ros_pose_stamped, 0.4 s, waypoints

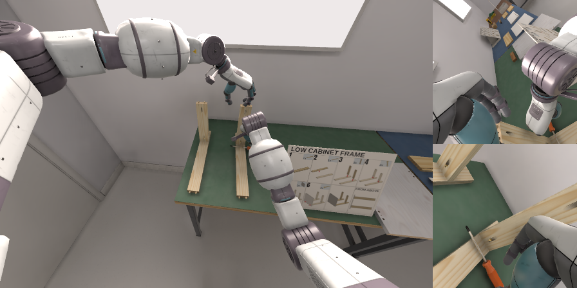R 734 -165 929, 3 -35 -94, 98 21 -5, 25, tips 21 26 153, 22 89 155, 9 55 93. L 745 -71 1175, 29 -1 -96, -6 100 -2, 47, tips 21 -24 153, 34 -92 154, 9 -92 154. Base. Head 2 46. Camera 126 2 1538, 69 3 -72, 4 -100 0
right_pose: {position: {x: 0.7341, y: -0.1652, z: 0.9289}, orientation: {x: 0.614, y: 0.769, z: -0.130, w: 0.123}}
right_gripper: {position: 0.0252}
right_thumb: {thumb_x: 0.0214, thumb_y: 0.0263, thumb_z: 0.1532}
right_index: {index_x: 0.0223, index_y: 0.0890, index_z: 0.1545}
right_middle: {middle_x: 0.0088, middle_y: 0.0547, middle_z: 0.0933}
left_pose: {position: {x: 0.7452, y: -0.0713, z: 1.1752}, orientation: {x: -0.029, y: 0.989, z: -0.008, w: 0.147}}
left_gripper: {position: 0.0468}
left_thumb: {thumb_x: 0.0215, thumb_y: -0.0243, thumb_z: 0.1530}
left_index: {index_x: 0.0337, index_y: -0.0916, index_z: 0.1541}
left_middle: {middle_x: 0.0090, middle_y: -0.0915, middle_z: 0.1543}
base: {forward: 0.0000, left: 0.0000, turn_left: 0.000}
head: {pan: 0.036, tilt: 0.802}

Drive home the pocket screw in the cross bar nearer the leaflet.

right_pose: {position: {x: 0.7748, y: -0.1957, z: 0.8773}, orientation: {x: 0.723, y: 0.680, z: -0.007, w: 0.120}}
right_thumb: {thumb_x: 0.0215, thumb_y: 0.0267, thumb_z: 0.1529}
right_index: {index_x: 0.0224, index_y: 0.0893, index_z: 0.1544}
right_middle: {middle_x: 0.0088, middle_y: 0.0543, middle_z: 0.0931}
left_pose: {position: {x: 0.7450, y: -0.0704, z: 1.1762}, orientation: {x: -0.029, y: 0.989, z: -0.008, w: 0.147}}
left_gripper: {position: 0.0466}
left_thumb: {thumb_x: 0.0217, thumb_y: -0.0242, thumb_z: 0.1530}
left_index: {index_x: 0.0336, index_y: -0.0919, index_z: 0.1544}
left_middle: {middle_x: 0.0090, middle_y: -0.0913, middle_z: 0.1541}
base: {forward: 0.0000, left: -0.0001, turn_left: 0.000}
